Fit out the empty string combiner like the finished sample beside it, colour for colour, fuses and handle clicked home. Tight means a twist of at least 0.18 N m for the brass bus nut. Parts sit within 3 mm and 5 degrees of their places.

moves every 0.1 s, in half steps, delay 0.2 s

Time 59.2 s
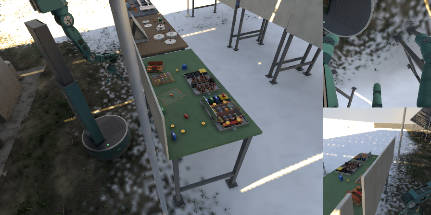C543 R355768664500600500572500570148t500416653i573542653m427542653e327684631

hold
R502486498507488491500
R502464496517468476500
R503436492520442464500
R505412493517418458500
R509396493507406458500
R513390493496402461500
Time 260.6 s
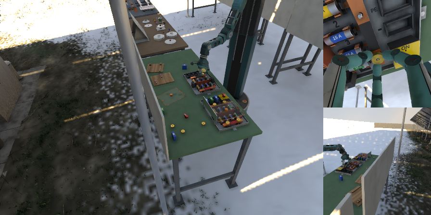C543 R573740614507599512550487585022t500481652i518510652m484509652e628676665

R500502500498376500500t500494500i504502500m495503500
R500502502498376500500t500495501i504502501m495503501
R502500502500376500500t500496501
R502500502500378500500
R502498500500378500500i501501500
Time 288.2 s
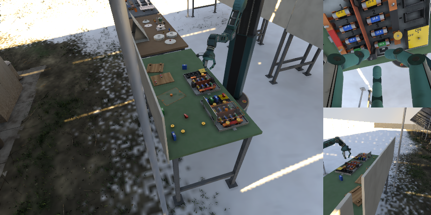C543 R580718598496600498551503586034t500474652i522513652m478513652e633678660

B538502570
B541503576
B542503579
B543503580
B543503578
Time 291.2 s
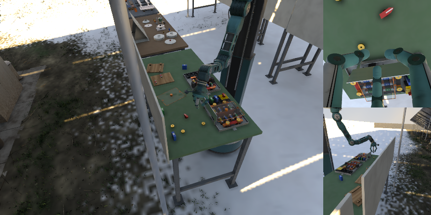C543 R540719490497600499548503588034t500474652i522513652m478513652e593678555

B531498457
R504498500 B524498468
B516499480
B508499491
R506496501
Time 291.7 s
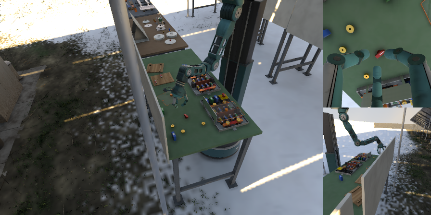C543 R509719495497600499563503578034t500474652i522513652m478513652e573678549

hold
hold
hold
hold
hold
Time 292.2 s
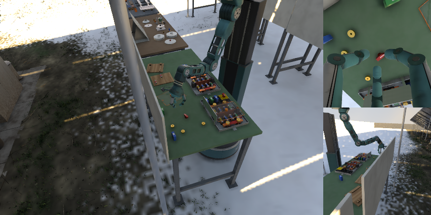C543 R507719495496600499564503577034t500474652i522513652m478513652e571678549

hold
hold
R509512473500492502500 B500500500
R515528441498482504500
R523546408497468508500
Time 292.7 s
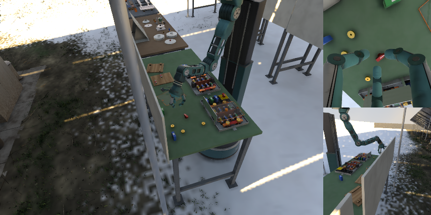C543 R507719495496600499564503577034t500474652i522513652m478513652e571678549

R525556388495456509500
R529564383493450511500
R526568392491452509500
R521566422493464507500
R511556453493478505500
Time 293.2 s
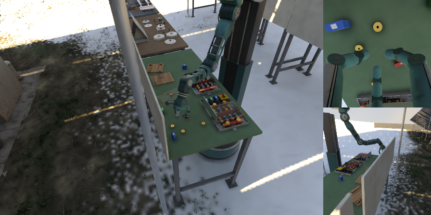C543 R512731472491599495538509592034t500474652i522513652m478513652e569674540

R504536480496488502500
hold
hold
hold
R502518500
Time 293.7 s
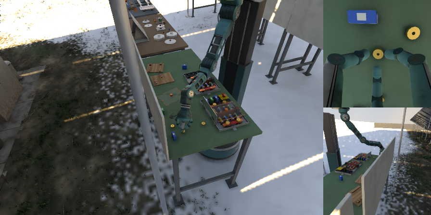C543 R515742460489599489520513597034t500474652i522513652m478513652e565668532

R502536500
R502542500500502500500
R500534500
R500520500
hold
